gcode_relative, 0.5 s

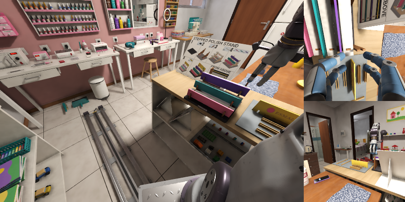R 675 -358 187, 22 -22 -95, 49 -82 30, 43, tips 18 -30 147, 18 29 147, -18 30 146, -18 -29 147. Base. Camera 333 178 407, 75 -11 -66, -14 -99 0

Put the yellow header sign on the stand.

G91 G1 X-71.5 Y-68.9 Z-20.3 A10.3 B-0.1 C0.4 S43.3
